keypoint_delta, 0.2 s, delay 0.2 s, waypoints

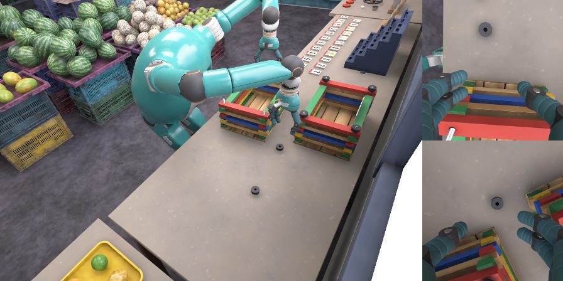R 203 650 722, 0 100 -1, -58 0 81, 62, tips 0 -41 146, 12 39 146, -12 39 146. L 211 646 1160, 0 100 0, 87 0 -49, 61, tips 0 40 145, 12 -39 146, -12 -39 146. Base. Camera 1585, -7 69 72, 99 10 0

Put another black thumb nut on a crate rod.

R499483504534500536468500465t500500500i500500500m500501500 L511570561502500523494500476t500500500i500500500m500500500 B501501500
